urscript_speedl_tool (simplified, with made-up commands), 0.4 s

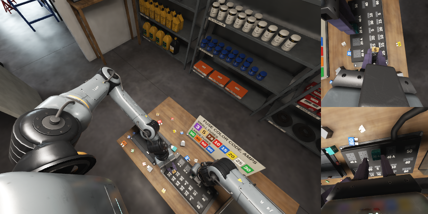R 188 797 26, -6 100 2, 70 6 -72, 37. L 64 789 54, 41 80 -43, -85 17 -50, 18. Base. Camera 894, 0 87 48, 100 0 0

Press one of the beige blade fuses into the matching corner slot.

right: speedl(in_tool([-0.043, -0.059, -0.045, 0.76, 0.03, 0.00]), a=5)
right: rq_move(213)
left: speedl(in_tool([0.013, -0.054, -0.004, 0.05, 0.30, -0.64]), a=5)
left: rq_move(232)
set_base([0.000, 0.000, 0.000])
